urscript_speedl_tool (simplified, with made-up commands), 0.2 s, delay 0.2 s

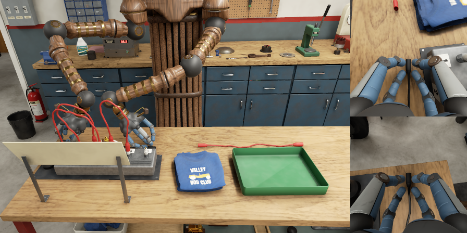R -599 742 1085, -57 82 10, 69 41 60, 31, tips 0 -26 179, 25 0 179, 0 25 178, -25 0 179. L -159 741 1013, 57 82 -9, 45 -41 -79, 31, tips 0 26 179, 25 0 179, 0 -25 179, -25 0 178. Base. Camera 787, -2 51 86, 100 3 0

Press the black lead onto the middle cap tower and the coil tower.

right: speedl(in_tool([-0.001, 0.006, 0.015, 0.00, 0.00, 0.00]), a=5)
right: rq_move(214)
right: set_thumb([0.000, 0.000, 0.000])
right: set_index([0.000, 0.000, 0.000])
right: set_middle([0.000, 0.000, 0.000])
right: set_ring([0.000, 0.000, 0.000])
left: speedl(in_tool([-0.005, -0.005, 0.013, -0.02, 0.01, 0.00]), a=5)
left: rq_move(214)
left: set_thumb([0.000, 0.000, 0.000])
left: set_index([0.000, 0.000, 0.000])
left: set_middle([0.000, 0.000, 0.000])
left: set_ring([0.000, 0.000, 0.000])
set_base([0.000, 0.000, 0.00])
